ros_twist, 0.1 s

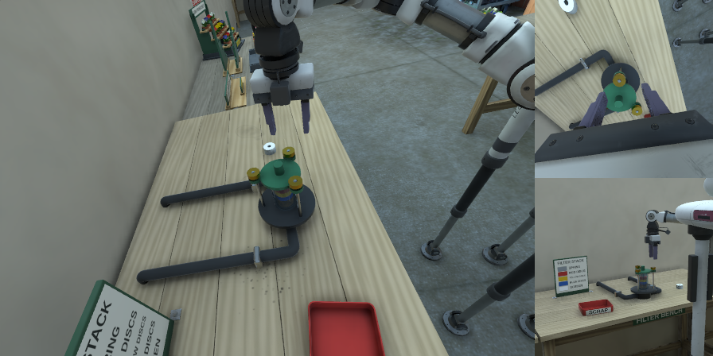R 740 96 242, 0 0 -100, -100 3 0, 61. Base. Camera 673 526 534, 23 -68 -70, -97 -14 -19

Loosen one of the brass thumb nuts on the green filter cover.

twist: {linear: {x: 0.024, y: -0.011, z: -0.107}, angular: {x: 0.00, y: 0.00, z: 0.00}}
gripper: {position: 0.045}
cmd_vel: {linear: {x: 0.000, y: 0.000}, angular: {z: 0.00}}
